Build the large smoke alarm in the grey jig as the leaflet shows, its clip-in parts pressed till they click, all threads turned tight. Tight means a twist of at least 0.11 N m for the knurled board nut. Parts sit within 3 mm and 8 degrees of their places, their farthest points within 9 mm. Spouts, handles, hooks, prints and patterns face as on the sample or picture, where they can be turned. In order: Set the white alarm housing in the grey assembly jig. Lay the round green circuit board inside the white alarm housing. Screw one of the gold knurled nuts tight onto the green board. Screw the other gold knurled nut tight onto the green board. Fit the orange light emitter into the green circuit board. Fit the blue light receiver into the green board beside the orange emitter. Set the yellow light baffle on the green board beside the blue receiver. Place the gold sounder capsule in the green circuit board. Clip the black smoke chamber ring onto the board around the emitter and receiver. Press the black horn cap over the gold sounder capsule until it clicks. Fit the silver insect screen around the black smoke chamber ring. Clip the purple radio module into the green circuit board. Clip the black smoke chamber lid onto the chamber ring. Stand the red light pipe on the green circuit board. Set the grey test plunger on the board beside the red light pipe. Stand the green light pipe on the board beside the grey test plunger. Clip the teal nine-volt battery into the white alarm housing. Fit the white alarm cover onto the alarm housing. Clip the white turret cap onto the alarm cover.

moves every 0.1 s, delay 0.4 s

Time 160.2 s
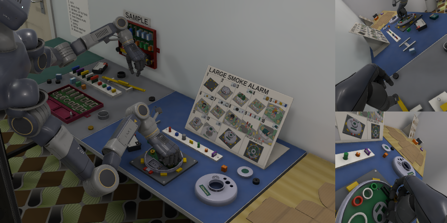C532 R500762574504600499588496452000t516535604i521553604m506543569r490540561l479540555e445734517 L458740719500600500430500571012t515472624i515435625m507456574r490460566l479461559e381707699

R503503488500464499500t502493503i499519506e483504461
R503502488500451499500t502495502i499520506e479501450
R504501490500447500500t500500501i499519507e481494452
R505502491500447500500t499502500i500519507e487486457
R506502493500449500500t499503500i500518507e495479463
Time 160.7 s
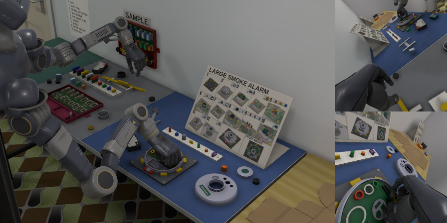C532 R499762574503600498595496468006t517529605i521556604m506543570r490540561l479540555e444734514 L458740719500600500430500571012t515472624i515435625m507456574r490460566l479461559e381707699

R507502494500452499500t499503499i500516507e504474472
R506501496500455499500i500513506e511474483
R504500498500456500500e515479494
R503500500501455501500t500501500i500509505e519484506
R501501502501454501500t501499501i500505503m500500503r500500503l500499503
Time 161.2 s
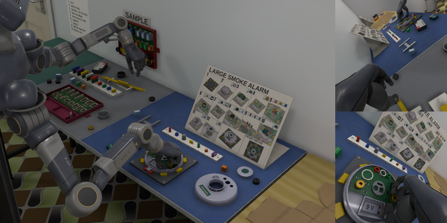C532 R499763572503600502579497561011t517529606i521566607m506543570r490540561l479540555e436729491 L458739718500600500430500571012t515472624i515435625m507456574r490460566l479461559e381707699

R498501503500451500500t501503501i496501499m500500505r500500505l500499505
R497502503500447500500i496498497l500499504
R498498502501473500500t500502501i495507500e519488519
R499498500501516500500
R499499497500542500500t500499500
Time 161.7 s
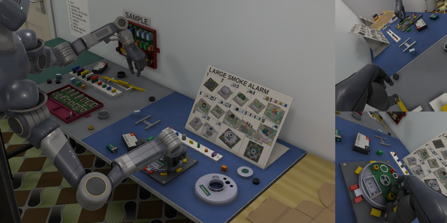C532 R501762571500600504508496600013t517530606i521573611m506543571r490540562l479540557e444718489 L459739718500600500430500571012t515472624i515435625m507456574r490460566l479461559e381707699

R498499497500547500500t500496500i500501500e474511474
R499499499500545499500t500497499i500496499m500500499l500500499
R499500500501543500500t500502498i501492498m500500497r500500497l501500497
R502500498501543500500t500507497i500488497
R504500494500544499500m500500497r500500497l501501497
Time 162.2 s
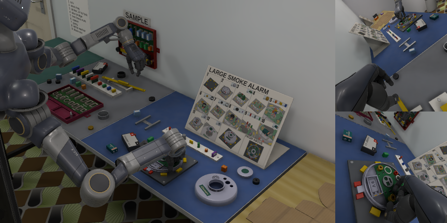C532 R500763571500600503513497599015t518532606i515581611m506543574r490540566l478539560e447718491 L458739718500600500430500571012t515472624i515435625m507456574r490460566l479461559e381707699

R505500491499547499500m500500497r500500497l501501497
R505501489499550500500t501504499i499495496m500500497r500500497
R506504487499553501500i499496497m500500497r500500497l500500498e507519535
R506505488499555501500t501504499i499499499m500500497r500500497l500500498e514513541
R504506489499556502500t501505499i498501503m500500497l500500498e519507547
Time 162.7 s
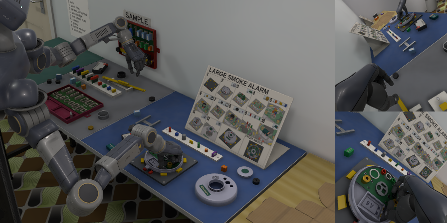C532 R498762574504600503579495561007t518536603i519571608m506543571r490540563l479540556e438724487 L458740719500600500430500571012t515472624i515435625m507456574r490460566l479461559e381707699

R500503495499543501500i500499501m500500497r499501498l500501498e516502540
R499501496499521500500t498505499i500497500m500500497e509500521
R499500496499506500500i500497500r500501499l500501499
Ri500497500m500501498r500501499l500501499
Ri500498500r500501499
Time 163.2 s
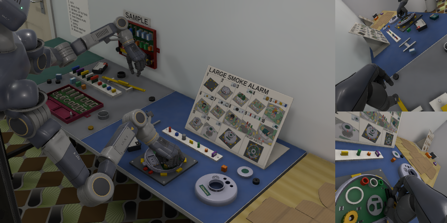C532 R500763572505600500596496472000t520540603i518565605m506544566r491540558l479540553e442733506 L459739718500600500430500571012t515472624i515435625m507456574r490460566l479461559e381707699

Ri500498499m500501499r500501499
Ri500498499r500501499
Rt498500500i500499500r500501500
R499501496t498495502i500501501m500499504r500500503l500500502
R499498496t497488505i499504503m500499506r500498508l501497505
R498492497t497486504i499505503m500498509r500499506l501498507
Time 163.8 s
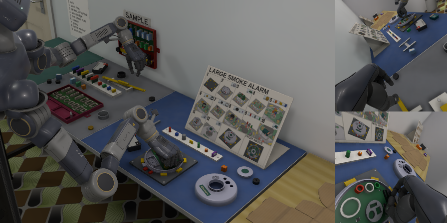C532 R500762572506600499592494462000t520543602i518561605m506545563r490542557l478542551e444733511 L458739718500600500430500571012t515472624i515435625m507456574r490460566l479461559e381707699

R497488501t498488503m500499508r500499503
R495486506500497501500m500500506r500500502l500500503
R491488512500495501500t499492500i499506500r500500502l500500502
R487494519500493501500t498489501i498511500
R487499521500492502500i499510500r500500502
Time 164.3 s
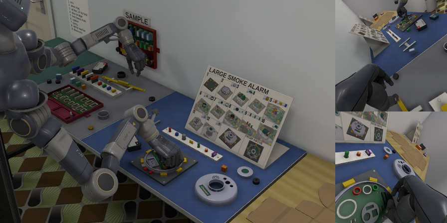C532 R500761571505600498592495461004t518534606i518563607m506543569r490541562l479539556e445733511 L459739718500600500430500571012t515472624i515435625m507456574r490460566l479461559e381707699

R489500517500493501500t499494500e504497507
R493500510501496500500t500498499
hold
hold
hold
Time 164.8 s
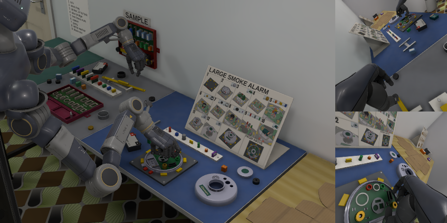C532 R495756579503600499596497471024t516520608i516574608m506543575r490541565l479539559e447731515 L458739718500600500430500571012t515472624i515435625m507456574r490460566l479461559e381707699

hold
R499505501500503501500
R499511502500507501500
R500513501500506500500
R500512500500503500500
R499511499
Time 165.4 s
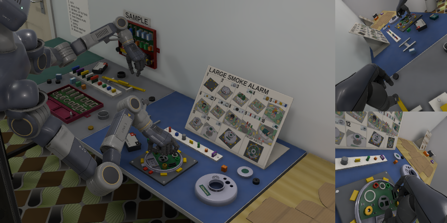C532 R494756582503600500597497474027t516518607i516576608m506543575r490541566l479539559e448731516 L458739718500600500430500571012t515472624i515435625m507456574r490460566l479461559e381707699

R499510499
hold
hold
R499500499
Rt501508500i501491500
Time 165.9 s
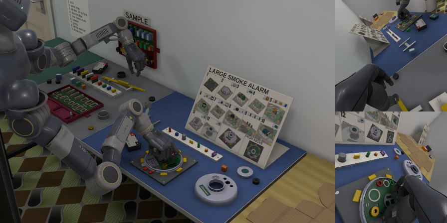C532 R493763583502600499594498467027t516518607i516576608m506543575r490541566l479539559e446733519 L459739718500600500430500571012t515472624i515435625m507456574r490460566l479461559e381707699

Rt500504500i500498499
Rt501507499i501494498m500500498r500500498l500500498
Rt501510497i502490496m500500497r500500497
Rt501514495i502486494m500500497l501500497
Ri502487495m500500497r500500497
R500498499t501515495i502486495m500500497r500500497l501501498
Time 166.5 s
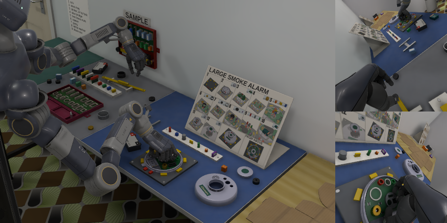C532 R493764583502600499594498467021t516522607i517572608m506543575r490541566l479539559e446733518 L458739718500600500430500571012t515472624i515435625m507456574r490460566l479461559e381707699

R500495499t501513496i502487496m500500497l500500498
R500492499t500508497i501491498m500500497r500500497l500500498
R499490499t500506497i501494498m500500497l500500498
R499492498m500500497r499500497l500501498
Rm500500497l500501498
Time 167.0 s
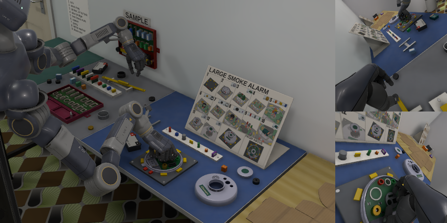C532 R493764583502600499594498467019t517523607i517571607m506543570r491540562l479540556e446733519 L458739718500600500430500571012t515472624i515435625m507456574r490460566l479461559e381707699

Rm500500497r500501498l500501498
hold
hold
R499499500500495500500m500501499r499501499l500501499e502497495
R499499500500489500500
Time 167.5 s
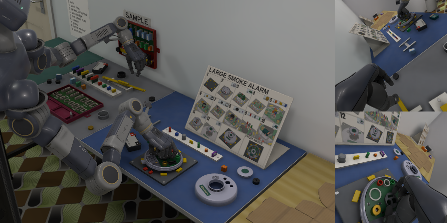C532 R494761583502600499594498467019t517523606i517571608m507543566r490540558l479541553e447732519 L458739718500600500430500571012t515472624i515435625m507456574r490460566l479461559e381707699

R500499499500484500500t501507498i501493497r499501499
R500499499500482500500t501506498r500502499
R499499499500482500500t500507498m500501500
R499499499500483500500t500506498i501494497r500501500
R500500499501486500500e497497486
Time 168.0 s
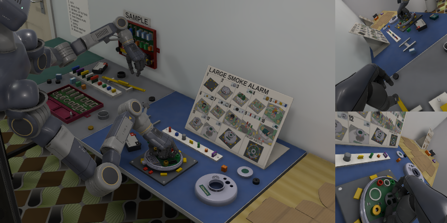C532 R494761583502600499597498478020t517523606i517571608m507544563r490542556l478542551e447732517 L459739718500600500430500571012t515472624i515435625m507456574r490460566l479461559e381707699

R500501499501490500500
R499503499t500507498i501493497
R499505500t500506498
R500505499500500500500
R499504499i501494498
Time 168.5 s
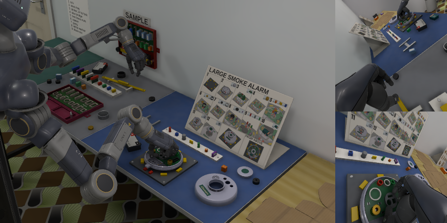C532 R494761583502600500600498508020t517523606i517571608m506545563r490543556l478542551e444732508 L458739718500600500430500571012t515472624i515435625m507456574r490460566l479461559e381707699

R499502499t500508497i501492497
Rt501510497i502491497
Rt501512496i502489496
Rt501513495i502488495
R500500499t501511496i502490496
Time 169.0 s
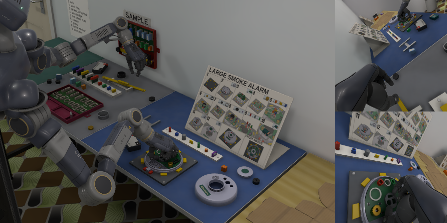C532 R494764583502600500599498510020t516523607i517571607m506545563r490543556l478542551e443732507 L458739718500600500430500571012t515472624i515435625m507456574r490460566l479461559e381707699

Rt500504499i500497499
Rt500499500i500501500
Rt500498500i500502500
Rt500496500i500504500
R499500499
hold
Ri499501500m500499505r500498503l500498504
R499498499m500498507l500499503
R499493499m500498507r500498507l501498506
R500488498i500501500m500500506r500500504l500500503
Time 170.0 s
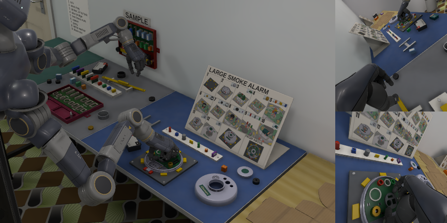C532 R494764583502600500599498510025t517520607i517574607m506545563r490543556l478542551e443732507 L459739718500600500430500571012t515472624i515435625m507456574r490460566l479461559e381707699

R504488492500500499500m500500504r500500503l500500503
R508490485t500504500i500496501m500500504r500499504l501499503
R511494479501500499500t501509500i501492501r500499504l501499503e497497485
R512498478501500498500t500504499i501496499m499500500r500500502l501499501e494498484
R510502482t500500499i501497500m500501500r500500501l500500501
